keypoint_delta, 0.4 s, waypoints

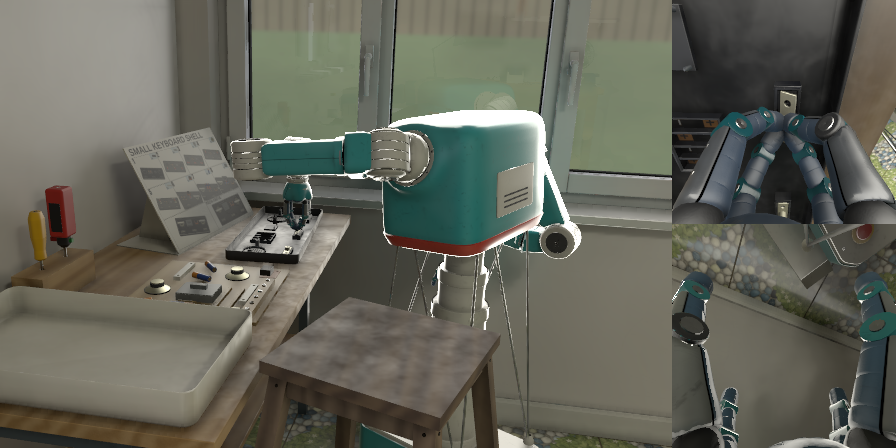R 385 738 1826, 0 100 -3, -84 2 54, 126, tips 0 -73 123, 72 0 123, 0 72 123, -72 0 123. L -95 524 1731, 1 100 0, 77 -1 64, 2, tips 0 7 122, 8 0 122, 0 -9 122, -8 0 122. Base. Camera 1291, 1 29 96, 100 -3 0

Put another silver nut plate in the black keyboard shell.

R499500501500500499500500499 L500484499498500498505500503t500488492i482500488m500519487r519500487 B500500500
